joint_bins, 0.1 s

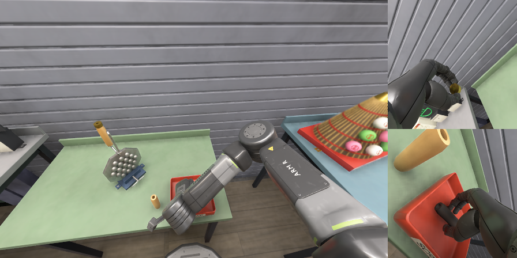R joints 83 3 -122 116 -145 98 -78, 338 -15 28, 11 -39 -91, 97 26 0, 33, tips 16 23 124, 24 71 125, 6 71 125, -10 41 61, -22 40 55. L joints 14 76 39 112 69 -90 0, 391 527 431, 32 26 -91, -95 8 -30, 17, tips 15 -30 124, 23 -63 125, 6 -62 124, -10 -43 56, -22 -42 50. Torso joints 292. Base. Camera 97 -5 627, 74 -8 -66, -10 -100 1

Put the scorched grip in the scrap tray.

129 128 128 128 128 128 128 89 128 128 128 128 128 128 128 128 128 128 128 129 128 128 129 128 128 128 128 128 128 128 6 128 128 128 128 128 128 128 128 128 128 128 128 128 128 128 128 128 128 128
